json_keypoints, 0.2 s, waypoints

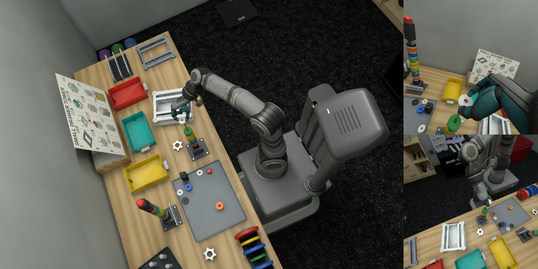R 327 -273 1117, 16 38 -91, 92 -39 0, 15, tips 14 20 105, 13 58 105, 5 37 56. Base. Camera 290 330 2268, -1 -40 -92, -91 38 -16
{"arm": {"points": [307.9, -318.2, 1226.4, 310.9, -266.3, 1116.9, 342.8, -279.8, 1116.9], "thumb": [14.3, 20.2, 104.6], "index": [12.6, 57.9, 105.2], "middle": [5.5, 36.9, 55.6]}, "base": [0.0, 0.0, 0.000]}

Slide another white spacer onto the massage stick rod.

{"arm": {"points": [308.1, -317.9, 1211.4, 318.2, -269.3, 1101.7, 336.9, -277.3, 1101.8], "thumb": [14.9, 24.6, 103.6], "index": [13.1, 53.7, 104.3], "middle": [5.5, 36.9, 56.7]}, "base": [0.2, 0.1, 0.000]}
